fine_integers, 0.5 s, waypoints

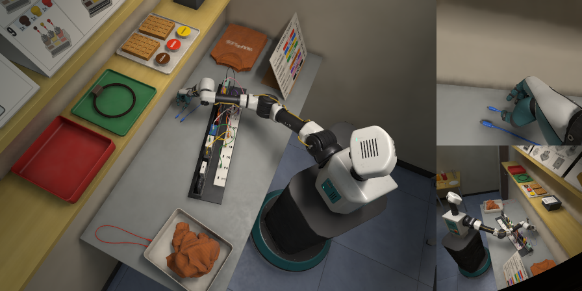R 443 -783 67, 42 17 -89, 38 -92 1, 13, tips 15 27 124, 15 66 126, 6 44 75, -10 40 66, -22 39 60. Base. Camera 655 106 1352, -21 -40 -89, -91 42 2
44322,-78288,6675,-29199,-5839,-6941,1290,1490,2690,12436,1535,6611,12567,626,4351,7450,-995,4004,6619,-2163,3893,5959,0,0,0

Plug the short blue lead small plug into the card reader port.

47558,-76779,1446,-29108,-6668,-6229,1334,1470,2664,12468,1512,6654,12571,621,4344,7452,-998,4009,6631,-2135,3906,5983,1,5,1
